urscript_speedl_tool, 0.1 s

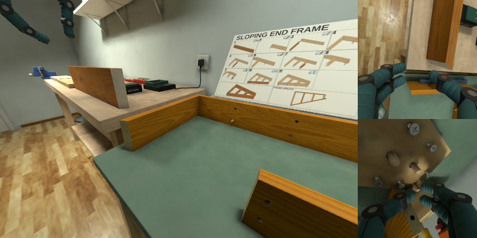R 700 174 154, 31 73 -61, 89 -45 -8, 7, tips 0 -12 144, 12 13 146, -12 11 146. L -279 -65 323, -1 93 36, 56 -29 78, 36, tips 0 27 146, 12 -26 146, -12 -26 147. Base. Head 0 25. Camera 234, 0 42 91, 100 0 0

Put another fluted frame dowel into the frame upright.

speedl(in_tool([0.000, 0.000, 0.000, 0.00, 0.00, 0.00]), a=5) # right
rq_move(236) # right
set_thumb([0.000, 0.000, 0.000]) # right
set_index([0.000, 0.000, 0.000]) # right
set_middle([0.000, 0.000, 0.000]) # right
speedl(in_tool([0.000, 0.000, 0.000, 0.00, 0.00, 0.00]), a=5) # left
rq_move(181) # left
set_thumb([0.000, 0.000, 0.000]) # left
set_index([0.000, 0.000, 0.000]) # left
set_middle([0.000, 0.000, 0.000]) # left
set_base([0.000, 0.000, 0.00])
set_head([0.00, 0.00])
